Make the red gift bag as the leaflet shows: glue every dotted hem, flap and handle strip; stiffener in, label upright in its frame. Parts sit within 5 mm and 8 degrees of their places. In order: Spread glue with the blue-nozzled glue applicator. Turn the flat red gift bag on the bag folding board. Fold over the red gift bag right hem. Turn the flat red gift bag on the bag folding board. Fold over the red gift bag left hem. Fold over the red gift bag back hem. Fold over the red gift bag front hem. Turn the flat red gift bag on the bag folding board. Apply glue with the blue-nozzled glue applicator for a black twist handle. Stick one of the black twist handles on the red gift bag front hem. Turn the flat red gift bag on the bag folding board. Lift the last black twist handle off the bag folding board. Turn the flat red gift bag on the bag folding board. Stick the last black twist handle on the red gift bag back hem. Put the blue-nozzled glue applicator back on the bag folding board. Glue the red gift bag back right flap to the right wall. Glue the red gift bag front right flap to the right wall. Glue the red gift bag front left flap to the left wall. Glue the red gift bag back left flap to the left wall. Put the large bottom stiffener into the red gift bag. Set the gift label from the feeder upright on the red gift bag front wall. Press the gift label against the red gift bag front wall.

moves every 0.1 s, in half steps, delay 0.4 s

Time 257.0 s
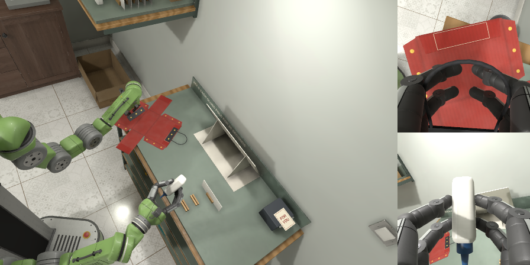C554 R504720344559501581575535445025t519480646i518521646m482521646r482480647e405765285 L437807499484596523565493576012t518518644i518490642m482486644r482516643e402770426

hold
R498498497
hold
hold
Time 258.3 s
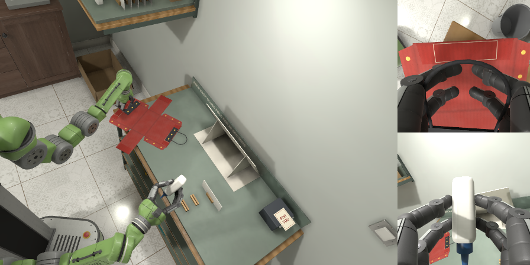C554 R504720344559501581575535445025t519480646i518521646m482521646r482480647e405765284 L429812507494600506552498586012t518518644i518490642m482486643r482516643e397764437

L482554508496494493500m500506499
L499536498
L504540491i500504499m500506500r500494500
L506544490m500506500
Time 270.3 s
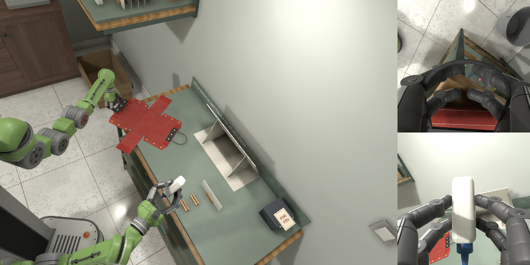C554 R503719343559500581576535445025t519480646i518520646m482521646r482480647e406765285 L412828518508600497542499591012t518518644i518490642m482489639r482513640e385765446

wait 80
Ri501483493m501483494r501516494
hold
hold
hold
hold
hold
hold
hold
hold
hold
hold
hold
hold
hold
L505534488
L505520488
L503504489
L503486489
L503462489
L501440493i500503499m500506498r500492499
L497432495m500508497
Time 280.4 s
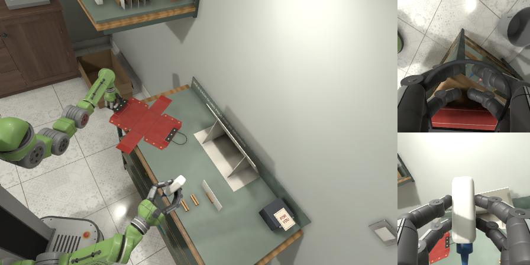C554 R503719344559501581576535445025t519480646i518520646m482521646r482480647e406765285 L412827518507600496542500591012t518518644i518490642m482490640r482513640e385765446

L497436495
L498448497m500506498r500490497
L499462498t500501500i500502500m500506499
L500480500
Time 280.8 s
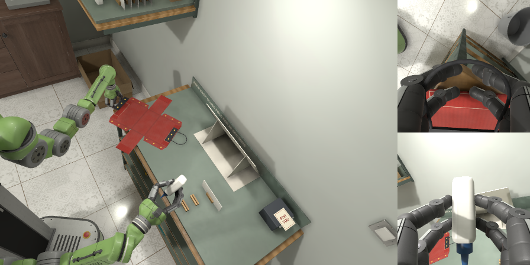C554 R504719344559501581575535445025t519480646i518520646m482521646r482480647e406765284 L413819516506600496542501591011t518518644i518490642m482488642r482516643e386763445

L499492498
Lm500507498
Ri501483494m501483494r501516494
hold
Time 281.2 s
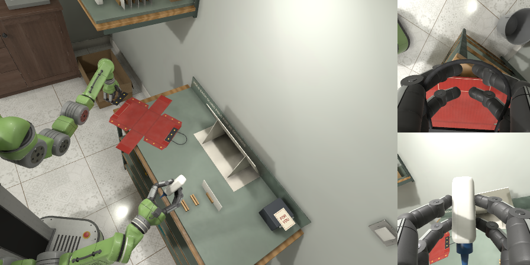C554 R504719344559501581575535445025t519480646i518520646m482521646r482480647e405765284 L413809516506600496542501591012t518518644i518490642m482488642r482515642e386757446

hold
R498510522482496485500 Li500502500
R501522547465492469500
R503532563453488457500
R501538568448486451500
R499542572446484448500 Li500503499r500490497
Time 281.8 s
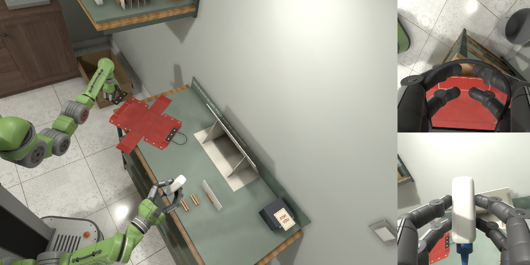C554 R503719344559501581575535445025t519480646i518520646m482521646r482480647e405765284 L413809516506600495542502591013t518519644i518490643m482488642r482515642e386757446

R498546570445482446500
R497552565445480446500
R496556564446480448500 Lr500491498
R497560561446478448500
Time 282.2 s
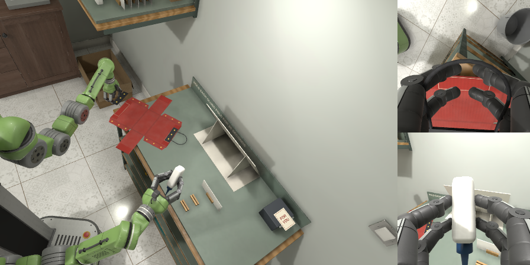C554 R504726357554511583584494446025t519480646i518520646m482521646r482480647e409764290 L413809516506600495542502591014t518519644i518489643m482488642r482515642e386757446

R497562557446478448500 Lm500508497
R500566553446478448500 Li500502500
R499570548446476448500
R500574546446476448500 Lm500506499
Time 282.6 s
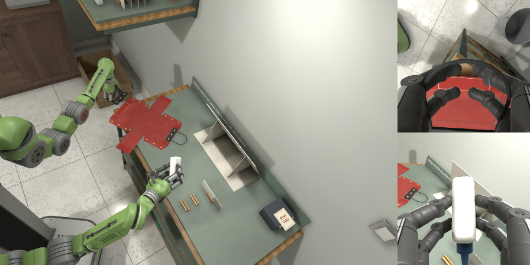C554 R505738372549526583578444472025t519480646i518520646m482521646r482480647e413764297 L413809516506600495542502591013t518519644i518489643m482488642r482514642e386757446

R503576542446476448500 Lt500500501i500503499
R504576537445474450500
R505576534445474450500
R507578528445476450500 Li500502500m500508498
